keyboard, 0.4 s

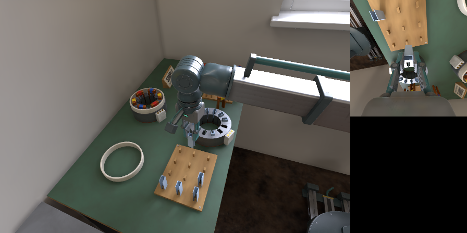R 10 481 397, 0 100 0, -84 0 54, 20. Base. Camera 620, -6 70 71, 100 9 0

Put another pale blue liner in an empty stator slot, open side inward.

> d11 w36 q31 x6
